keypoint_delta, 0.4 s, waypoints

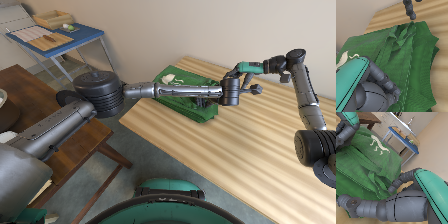R 315 379 454, -31 94 14, -85 -34 39, 36, tips 89 10 100, 21 80 125, 5 41 64, -10 38 58, -21 37 55. L 180 406 333, 7 100 4, 12 4 -99, 0, tips 13 -42 124, 20 -48 125, 3 -49 125, -13 -47 122, -27 -49 109. Base. Head 3 46. Camera 1266, -1 81 59, 100 1 0

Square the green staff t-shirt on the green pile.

R498498502508503495493499501t453491522i500495500m499519554r498516554l499509542 L499497500503501496501501505t503496498i501500500m500495500r499493501l498493501 B500499500
